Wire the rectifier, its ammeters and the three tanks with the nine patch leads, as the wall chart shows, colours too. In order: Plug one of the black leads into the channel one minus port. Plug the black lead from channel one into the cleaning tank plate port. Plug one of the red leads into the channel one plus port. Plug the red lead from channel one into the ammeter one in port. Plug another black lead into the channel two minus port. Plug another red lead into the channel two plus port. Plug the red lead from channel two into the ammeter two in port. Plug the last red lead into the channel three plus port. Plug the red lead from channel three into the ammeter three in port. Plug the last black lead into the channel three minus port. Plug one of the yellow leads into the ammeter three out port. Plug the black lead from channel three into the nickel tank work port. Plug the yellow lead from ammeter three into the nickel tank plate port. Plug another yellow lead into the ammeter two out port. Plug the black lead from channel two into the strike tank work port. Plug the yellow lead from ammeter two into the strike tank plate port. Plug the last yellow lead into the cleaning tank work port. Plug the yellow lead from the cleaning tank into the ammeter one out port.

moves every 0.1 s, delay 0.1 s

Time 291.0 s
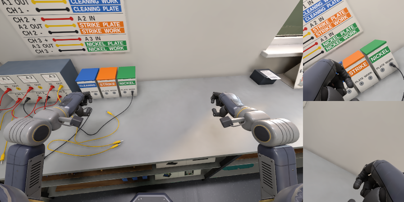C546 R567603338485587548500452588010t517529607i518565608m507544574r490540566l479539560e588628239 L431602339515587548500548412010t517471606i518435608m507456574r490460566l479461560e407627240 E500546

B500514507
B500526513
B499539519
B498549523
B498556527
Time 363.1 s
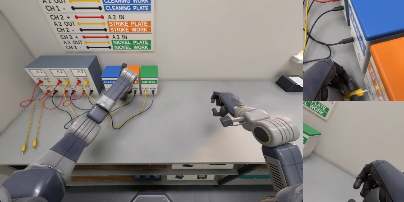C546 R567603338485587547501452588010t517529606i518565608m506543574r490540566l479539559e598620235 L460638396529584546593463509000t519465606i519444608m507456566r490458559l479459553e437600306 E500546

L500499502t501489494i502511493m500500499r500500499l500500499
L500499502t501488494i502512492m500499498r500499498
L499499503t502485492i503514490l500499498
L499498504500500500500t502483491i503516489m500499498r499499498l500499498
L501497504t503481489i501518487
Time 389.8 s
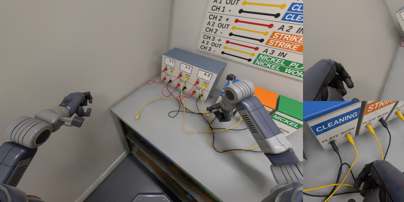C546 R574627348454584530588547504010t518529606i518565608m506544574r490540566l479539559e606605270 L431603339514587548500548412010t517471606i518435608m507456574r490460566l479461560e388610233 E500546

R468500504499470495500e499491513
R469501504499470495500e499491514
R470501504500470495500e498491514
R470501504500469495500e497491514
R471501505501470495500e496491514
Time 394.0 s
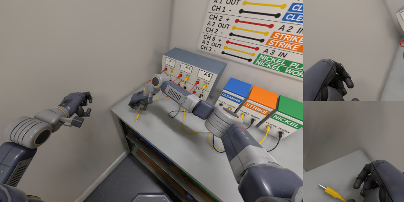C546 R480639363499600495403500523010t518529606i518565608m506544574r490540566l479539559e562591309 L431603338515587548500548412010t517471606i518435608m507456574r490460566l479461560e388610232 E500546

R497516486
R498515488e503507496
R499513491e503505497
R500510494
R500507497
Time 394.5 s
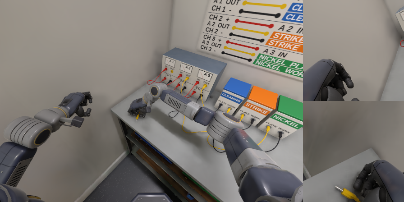C546 R478647357499600495403500524010t518529606i518565608m506544574r490540566l479539559e564596307 L431603339515587548500548412010t517471606i518435608m507456574r490460566l479461560e388610233 E500546

R501504499
R501502499
hold
Ri499500500
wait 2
R501501499t500505500i500496500
hold
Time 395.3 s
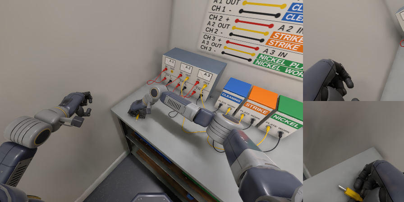C546 R478649357499600495403500524010t517530606i518564607m506544574r490540566l479539559e564597306 L431603339515587548500548412010t517471606i518435608m507456574r490460566l479461560e388610233 E500546

hold
Ri500496501
Ri500496501
Rt500501501i500496501
Rt500502500i501495500
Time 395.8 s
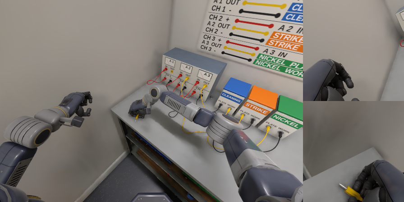C546 R478649357498600495403500524002t517534606i518559608m506544574r490540566l479539559e564597306 L431603339515587548500548412010t517471606i518435608m507456574r490460566l479461560e388610233 E500546

Rt500499500i500499500
Rt500501498i500498498m500500499r500500499l500500499
Rt501504497i501496497m500500497r500500497l501500497
Rt501505497
Rt501506498i501495499m500500497r500500497
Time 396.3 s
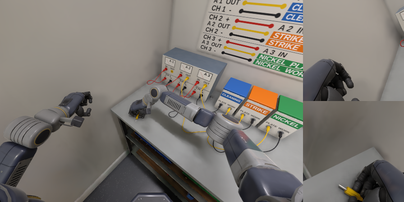C546 R478649357499600495403500524001t518535605i519557606m506544572r490540564l479539558e564597306 L431603339515587548500548412010t517471606i518435608m507456574r490460566l479461560e388610233 E500546

Rm500500497r500500497l501500498
Rm500500497l500500498
Rm500500497r500500497l500500498
R502497498i501495498m500500497r500500497l500500498
R504490498
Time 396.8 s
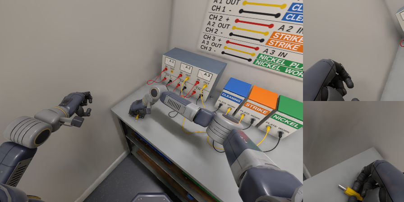C546 R478649357499600495403500524000t518535606i519557607m506544568r490540560l479539555e564597306 L431602339515587548500548412010t517471606i518435608m507456574r490460566l479461560e388610233 E500546

R510482497500497500500t501506498i501494498m500500497r500501497l500501498
R519479494500491500500
R529482490500484500500i500494497m500500497l500501498
R535487489500477500500e516494498
R537492489500474500500m500501498r499501499l500501499e512493499
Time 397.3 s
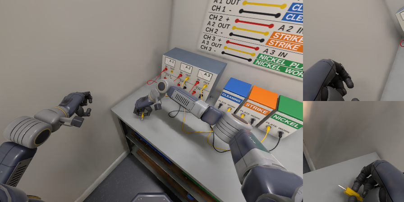C546 R488640354500600495400500506000t518535606i519556608m506544564r490541557l479541552e570595306 L431602339515587548500548412010t517471606i518435608m507456574r490460566l479461560e388610233 E500546

R536497489500474500500e509495499
R533502489499476500500e506496500
R530506490499479499500r500502499
R524511492500483499500
R517516494500488500500
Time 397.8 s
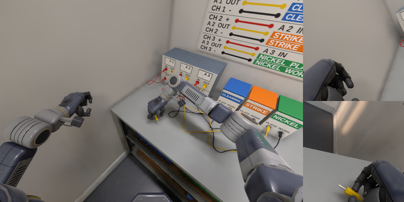C546 R506641348502600496407500462000t518535606i519556608m506545563r490543556l478541551e576593305 L431603339515587548500548412010t517471606i518435608m507456574r490460566l479461560e388610232 E500546

R510518496499493500500
R504515498
R501509499
R500504499
hold
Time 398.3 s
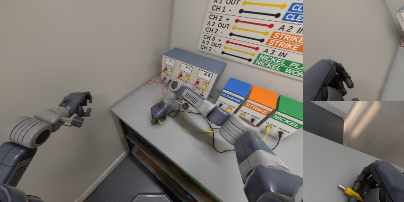C546 R510648347502600495411500454000t518535606i519556608m506545563r490543556l478541551e575596304 L431603339515587548500548412010t517471606i518435608m507456574r490460566l479461560e388610232 E500546

hold
Rt501505498i501496498
Rt500502499i500499499
Rt500499500i500501500
Rt500498500i500502500
Rt500496500i500503500
Rt500495500i499504500
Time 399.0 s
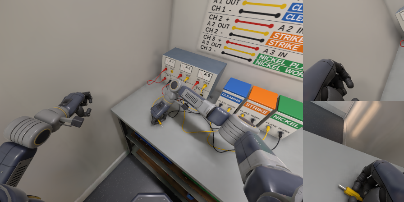C546 R510649347502600495411500454003t518534606i518558608m506545563r490543556l478541551e575596304 L431603339515587548500548412010t517471606i518435608m507456574r490460566l479461560e388610233 E500546

Rt500494501i499507500m500499505r500498504l500500503
Rt500498500i499505500m500498507l500499503
Rm500499508r500498507l501498506
Rm500500506
Rm500500505r500500502l500500503
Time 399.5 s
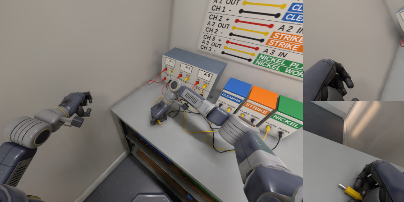C546 R510649347502600495411500454010t518529606i518565608m506543569r490541560l478540554e575596304 L431603339515587548500548412010t517471606i518435608m507456574r490460566l479461560e388610233 E500546

Rr500500502l500500502
Rr500499503l500500502
hold
Rr500500502
R501498499r500500501
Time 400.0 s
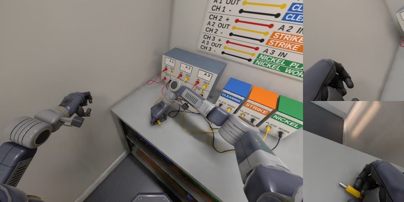C546 R510649347502600495411500454010t518529606i517565608m506543574r490540565l478540559e575596304 L431603339515587548500548412010t517471606i518435608m507456574r490460566l479461560e388610233 E500546

R500491501
R498483503
R495478508
R493478512501499500500
R493484512
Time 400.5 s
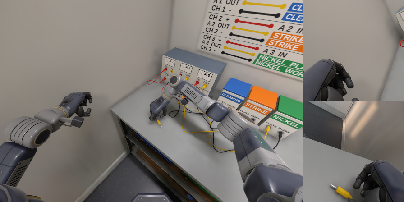C546 R508641350502600496411500454010t518529606i517565608m506543574r490540566l478540559e573593306 L431603339515587548500548412010t517471606i518435608m507456574r490460566l479461560e388610233 E500546

R495490510
R498495506
R500498501
hold
hold
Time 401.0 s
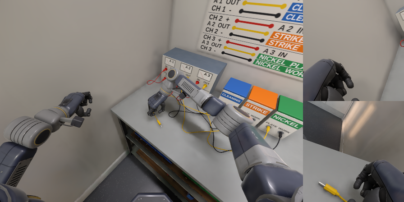C546 R506637354502600496412500453010t518529606i517565608m506543574r490540566l478540559e569589309 L431603338515587548500548412010t517471606i518435608m507456574r490460566l479461560e388610232 E500546

R509495496499504501500e513498497
R518489493498510502500e526503491
R525484489498517504500e538510482
R528482485498522505500
R529481482497526506500
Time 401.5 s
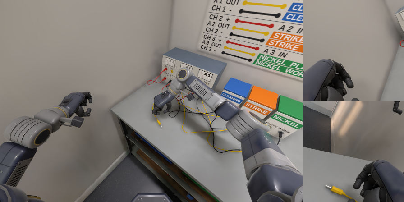C546 R514632351497600494404496471010t518529606i517565608m506543574r490540566l478540559e580591304 L431603338515587548500548412010t517471606i518435608m507456574r490460566l479461560e388610232 E500546

R527480482497529507500
R525480484498530508500
R524482485499530508500e529518456
R524482486500529507500
R524482488500529507500
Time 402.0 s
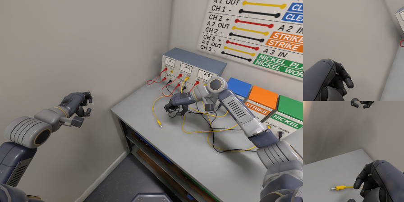C546 R529621342479598499407481532010t518529606i517565608m506543574r490540566l478540559e603604276 L431603339515587548500548412010t517471606i518435608m507456574r490460566l479461560e388610233 E500546

R524482490501529508500
R525483491503529507500
R525483492504529506500e502515460
R525482494504529506500e499513464
R527482495504529506500
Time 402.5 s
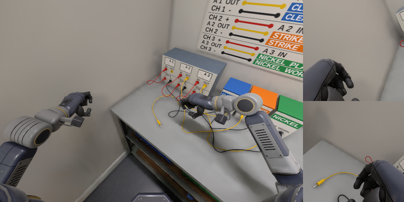C546 R541612338471594517438468571010t518529606i517565608m506543574r490540566l478540559e605612257 L431603339515587548500548412010t517471606i518435608m507456574r490460566l479461560e388610233 E500546

R529483497505529505500
R530485498506528504500
R530486499506526503500
R529490500505522502500
R528494501504518501500e491507491
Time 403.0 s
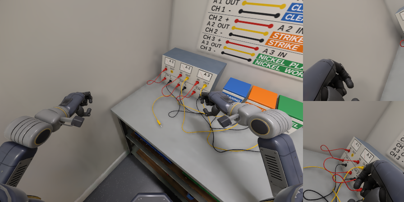C546 R560603339479588542488455588010t518529606i517565608m506543574r490540566l478540559e597622241 L431603339515587548500548412010t517471606i518435608m507456574r490460566l479461560e388610233 E500546

R523499502503513500500
R517502501501508500500
R509502500
hold
hold
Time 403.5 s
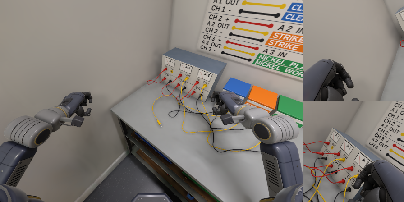C546 R567603340485587547501453588010t518529606i517565608m506543574r490540566l478540559e595624239 L431602339514587548500548412010t517471606i518435608m507456574r490460566l479461560e388610233 E500546

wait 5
B500500497
B500500489
R500500499 B500500477
B500501464
R500500499501500500500 B501501453
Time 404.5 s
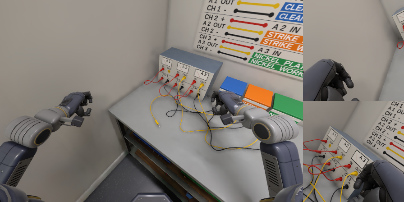C546 R567603340485587547500453588010t518529606i517565608m506543574r490540566l478540559e595624239 L431603339515587548500548412010t517471606i518435608m507456574r490460566l479461560e388610233 E500546

R500499499 B501501444
B500502437
B500502431
B500501427
B500501425
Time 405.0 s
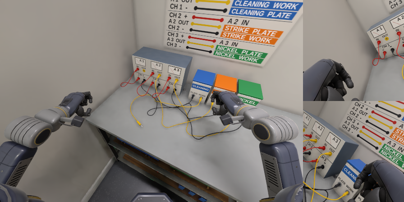C546 R567603340485587547500452588010t518529606i517565608m506543574r490540566l478540559e594624238 L431603339515587548500548412010t517471606i518435608m507456574r490460566l479461560e388610233 E500546

B500502426
B500502428
B500502433
B501501439
B501501448
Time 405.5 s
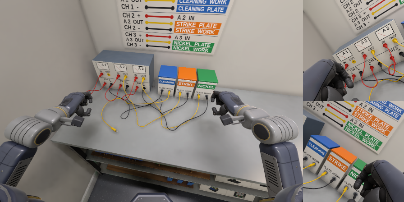C546 R567603340485587547500452588010t518529606i517565608m506543574r490540566l478540559e594624238 L431603339514587547500548412010t517471606i518435608m507456574r490460566l479461560e388610233 E500546

B500501457
B500501468
B500500480
hold
hold
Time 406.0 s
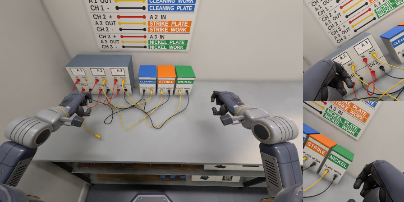C546 R567603340485587548500452588010t518529606i517565608m506543574r490540566l478540559e594624238 L431602339514587548500548412010t517471606i518435608m507456574r490460566l479461560e388610233 E500546

hold
hold
hold
hold
L499505498499502499500
L497511497497504498500
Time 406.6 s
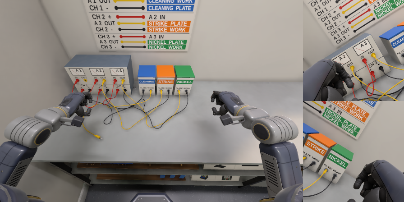C546 R567603340485587547500452588010t518529606i517565608m506543574r490540566l478540559e594624238 L431603339515587547500548412010t517471606i518435608m507456574r490460566l479461560e388610233 E500546

L495514496494507497500
L495515495491510495500
L495517495489512494500
L494519495487514493500
L493523494484516492500
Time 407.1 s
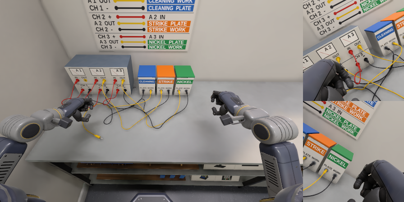C546 R567603340485587548500452588010t518529606i517565608m506543574r490540566l478540559e594624238 L429612336529591529487534407010t517471606i518435608m507456574r490460566l479461560e384604229 E500546

L492527493481517492500
L492531492481516493500
L491533491483514494500
L492532491487511496500
L493529492491507498500e501502509
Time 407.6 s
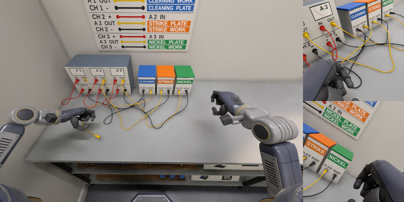C546 R567603340485587547500452588010t518529606i517565608m506543574r490540566l478540559e595624238 L425629331544589488462506407010t517471606i518435608m507456574r490460566l479461560e380599237 E500546

L494523493495503499500e501502503
L496516495498501500500
L498508497
hold
hold
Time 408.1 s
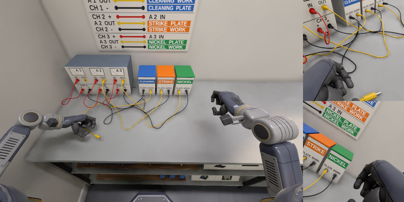C546 R567603340485587547500452588010t518529606i517565608m506543574r490540566l478540559e595624238 L423638328544587480458500409010t517471606i518435608m507456574r490460566l479461560e381601239 E500546

hold
hold
hold
L501499499
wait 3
L505503497
L509508495500499500500
L512512494
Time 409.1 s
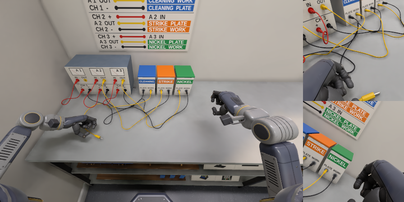C546 R567603340485587547500452588010t518529606i517565608m506543574r490540566l478540559e595624238 L425640327544587480459500409010t517471606i518435608m507456574r490460566l479461560e382602238 E500546

L512514494500498501500
L510515495
L507513496
L505510497
L502506499
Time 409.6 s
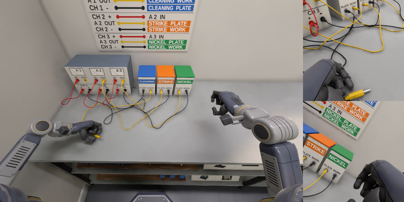C546 R567603340485587547500452588010t518529606i517565608m506543574r490540566l478540559e595624238 L429647325544588481460500408010t517471606i518435608m507456574r490460566l479461560e385606235 E500546

L500504499
L500503499
hold
L500502499500500500500
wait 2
Lt500495501i500504501
hold
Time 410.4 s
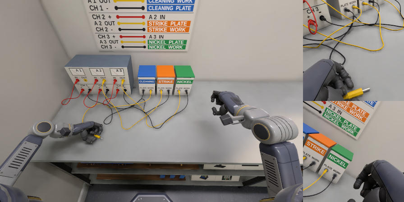C546 R567603340485587547500452588010t518529606i517565608m506543574r490540566l478540559e594624239 L429648325544588481460500408010t518471606i518435607m507456574r490460566l479461560e386607235 E500546

Li500505500
Li500505500
Li501505500
Lt499499500i501505500
Lt499502500i500501500
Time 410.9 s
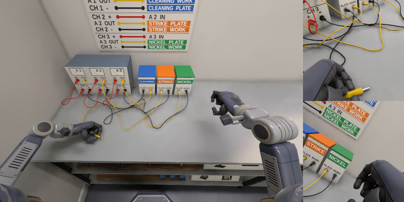C546 R567603340485587547500452588010t518529606i517565608m506543574r490540566l478540559e594624239 L429648325544588481461500408002t519466607i518442608m507456574r490460566l479461560e386607235 E500546

Lt499499499i500501499r500500499l500500499
Lt499496498i500503498m500500497r500500497l500500497
Lt500495498i501504498
Lm500500497r500500497
L500501499t500495498i501505498m500500497r500500497l501499498
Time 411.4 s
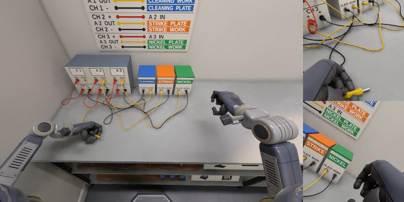C546 R567603340485587547500452588010t518529606i517565608m506543574r490540566l478540559e594624239 L429648325544588481460500408001t518466605i519443607m507456571r490460563l479460557e386607235 E500546

Lm500500497l501499498
Lm500500497r500500497l501499498
Lt500495498i501505498m500500497r500500497l500500498
L500498499
L501493499m500500497r500499497l500500498
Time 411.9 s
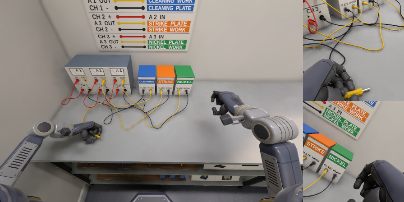C546 R567603340485587547500452588010t518529606i517565608m506543574r490540566l478540559e595624239 L429648325544588481461500408000t518465605i519444607m507456567r490460559l479459554e386607235 E500546

L502486501i500505498m500500497l500499498e494492503
L504480504t500498499i500503499e492489506
L502477506500496500500i500502500m500499500r499499500e493490505
L498475508500491500500m500500502r499499501l500500501e494491501
L490476508500486500500i500503499r500499502e495491495
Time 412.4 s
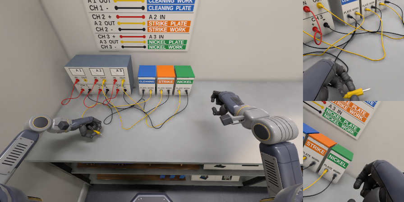C546 R567603340485587547500452588010t518529606i517565608m506543574r490540566l478540559e594624238 L430639328545588483465500406001t518465606i519443608m507455564r490459557l478459552e383603237 E500546

L482479506500481500500m500501502e497492487
L478483505500477500500e498493483
L477485506500474500500
L477485509500472501500
L479486511499472501500l501501501
